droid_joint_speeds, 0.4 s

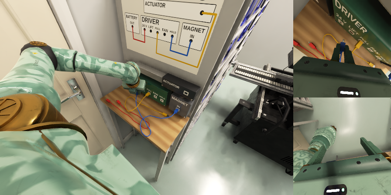R joints 25 145 -35 141 142 -61 28, 223 -412 260, 0 0 -100, 0 -100 0, 110. L joints 95 76 -111 117 77 -78 103, 448 421 100, 37 21 -91, 48 -87 -1, 14. Torso joints 393. Base. Head 41 45. Camera 109 53 552, 53 46 -71, 66 -75 0

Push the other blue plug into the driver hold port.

[0.00, 0.00, 0.00, 0.00, 0.01, -0.01, 0.00, 0.00, 0.00, -0.19, 0.00, 0.39, -0.10, 0.00, -0.14, 1.00, -0.002, 0.000, 0.000, 0.000, 0.00, 0.00]
